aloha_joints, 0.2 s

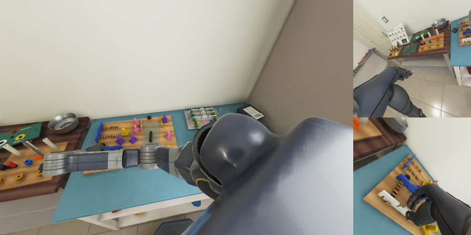R joints -6 51 -48 59 -3 -104 77, 570 -75 64, -14 -16 -98, 75 -67 0, 12, tips 14 33 125, 24 60 125, 6 60 125, -10 40 66, -21 39 59. L joints 93 77 -44 115 86 -101 14, 354 395 343, 0 0 -100, -100 0 0, 96, tips 15 12 123, 21 -106 124, 4 -106 125, -13 -107 122, -28 -104 102. Torso joints 547. Base. Head -52 44. Camera 84 -63 662, 44 -57 -70, -79 -62 0
[1.623, 1.336, -0.768, 2.011, 1.493, -1.771, 0.237, 1.00, 0.015, 0.012, 0.123, 0.021, -0.106, 0.124, 0.004, -0.106, 0.125, -0.013, -0.107, 0.122, -0.028, -0.104, 0.102, -0.104, 0.894, -0.845, 1.026, -0.047, -1.808, 1.339, 0.12, 0.014, 0.033, 0.125, 0.024, 0.060, 0.125, 0.006, 0.060, 0.125, -0.010, 0.040, 0.066, -0.021, 0.039, 0.059, 0.547, 0.000, 0.000, 0.000, -0.906, 0.769]

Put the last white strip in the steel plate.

[1.623, 1.336, -0.768, 2.011, 1.493, -1.771, 0.237, 1.00, 0.015, 0.012, 0.123, 0.021, -0.106, 0.124, 0.004, -0.106, 0.125, -0.013, -0.107, 0.122, -0.028, -0.104, 0.102, -0.109, 0.883, -0.847, 1.007, -0.052, -1.785, 1.351, 0.00, 0.015, 0.041, 0.124, 0.024, 0.055, 0.125, 0.006, 0.055, 0.125, -0.010, 0.040, 0.066, -0.021, 0.039, 0.059, 0.547, 0.000, 0.000, 0.000, -0.905, 0.769]
